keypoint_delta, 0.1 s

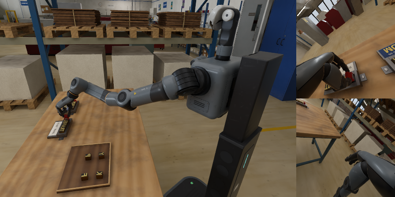R 293 470 1253, 0 100 0, -65 0 76, 96, tips 17 -13 122, 29 106 123, 6 107 125, -18 107 121. L -492 562 908, 1 100 1, 90 -1 43, 6, tips 17 -30 123, 25 -61 125, 6 -45 63, -14 -43 56. Base. Camera 1445, 1 43 90, 100 -2 0

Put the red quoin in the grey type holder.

R500500500t500500500 L501506499494500497505499502t503486496i499514495m500500500r500500500 B500500500
